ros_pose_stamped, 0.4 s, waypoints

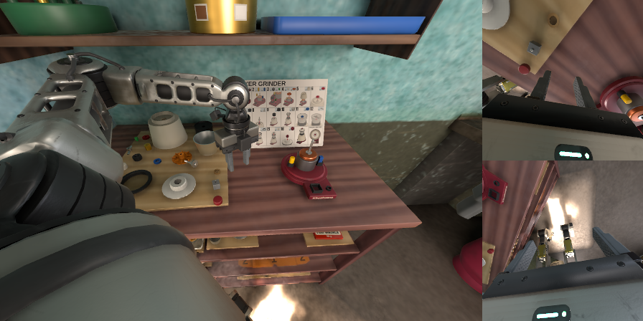R 377 -145 257, 0 0 -100, 0 -100 0, 110. L 370 302 100, 0 -4 -100, 96 -27 1, 45. Head 42 42. Camera 103 55 434, 56 50 -66, 66 -75 0
right_pose: {position: {x: 0.3769, y: -0.1454, z: 0.2568}, orientation: {x: -1.000, y: 0.001, z: 0.000, w: 0.001}}
right_gripper: {position: 0.1100}
left_pose: {position: {x: 0.3698, y: 0.3025, z: 0.0998}, orientation: {x: 0.797, y: 0.604, z: -0.012, w: 0.014}}
left_gripper: {position: 0.0447}
head: {pan: 0.725, tilt: 0.725}

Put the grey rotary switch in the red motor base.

right_pose: {position: {x: 0.3767, y: -0.1453, z: 0.2569}, orientation: {x: -1.000, y: 0.002, z: 0.000, w: 0.001}}
left_pose: {position: {x: 0.3062, y: 0.3474, z: 0.0692}, orientation: {x: 0.872, y: 0.489, z: 0.002, w: 0.000}}
head: {pan: 0.722, tilt: 0.725}
